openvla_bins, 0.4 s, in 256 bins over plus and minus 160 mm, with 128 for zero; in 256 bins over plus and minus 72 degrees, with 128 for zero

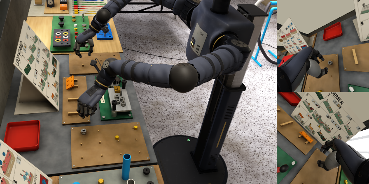R -280 -199 1517, -8 79 60, -93 16 -34, 32, tips 15 24 124, 24 70 125, 7 71 125, -10 40 66, -21 39 60. L -204 88 1177, -7 79 60, 77 -34 54, 15, tips 15 -26 124, 15 -69 125, 6 -43 74, -10 -41 66, -21 -39 60. Base. Camera 890, 8 -79 -60

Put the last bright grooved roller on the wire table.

128 128 128 128 128 128 86 128 128 128 128 128 128 128 128 128 128 128 128 128 128 128 113 161 139 128 126 127 41 128 128 128 128 128 128 128 128 128 128 128 128 128 128 128 128 128 128
